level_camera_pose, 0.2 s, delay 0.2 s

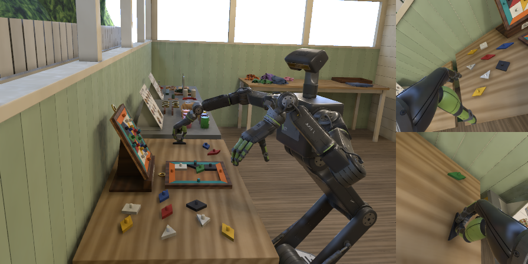R -91 637 2075, 0 100 0, -100 0 9, 7, tips 15 35 124, 24 56 125, 6 58 125, -10 40 65, -22 39 59. L 190 406 1121, 0 100 0, 97 0 25, 96, tips 15 12 123, 21 -106 124, 4 -106 125, -13 -107 122, -28 -104 102. Base. Camera 666, 1 27 96, 100 -3 0
R477659769500600500400500509007t500500500i500500500m500500500r500500500l500500500 L548602530500600500597500525096t500500500i500500500m500500500r500500500l500500500 B500500500

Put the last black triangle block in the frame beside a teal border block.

R477657769500600500400500509000t501508498i499496499m500495498r500500496l501501496
